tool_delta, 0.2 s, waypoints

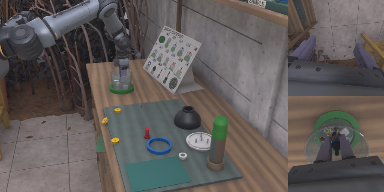R -114 654 1522, 0 100 0, 31 0 -95, 24. L -649 576 1714, 0 100 0, -100 0 3, 94. Base. Camera 716, 0 45 89, 100 0 0

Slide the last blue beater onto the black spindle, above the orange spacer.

R500500503500500499510 B500500500
